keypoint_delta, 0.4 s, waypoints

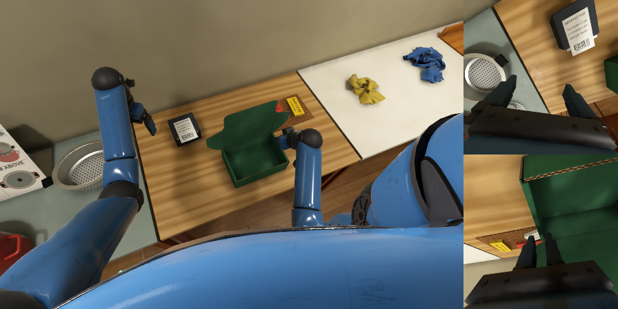R 197 781 474, -21 83 52, -93 0 -37, 21. L -330 661 448, 0 100 0, 98 0 -22, 94. Base. Camera 895, 0 89 46, 100 0 0

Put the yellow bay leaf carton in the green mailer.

R491545514501500502501499502 L500500500
